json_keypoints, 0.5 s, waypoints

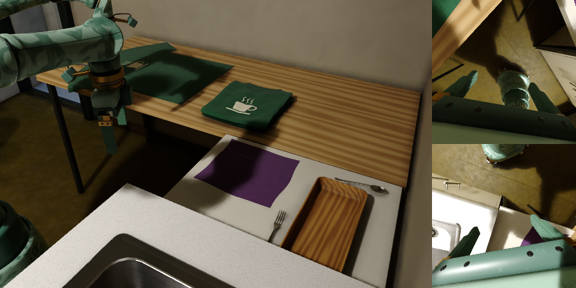R 527 -169 1036, 0 0 -100, 9 100 0, 110. L 468 242 1036, 0 0 -100, 0 -100 0, 110. Base. Camera 658 -850 1455, 11 82 -56, 99 -13 0
{"right": {"points": [527.5, -169.1, 1156.2, 521.3, -233.9, 1036.2, 533.5, -104.4, 1036.2]}, "left": {"points": [468.4, 241.6, 1155.9, 468.3, 176.6, 1035.9, 468.2, 306.6, 1035.9]}, "base": [0.0, 0.0, 0.000]}

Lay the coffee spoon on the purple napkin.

{"right": {"points": [527.6, -169.2, 1156.0, 521.4, -233.9, 1036.1, 533.6, -104.5, 1036.0]}, "base": [19.3, 11.6, -0.030]}
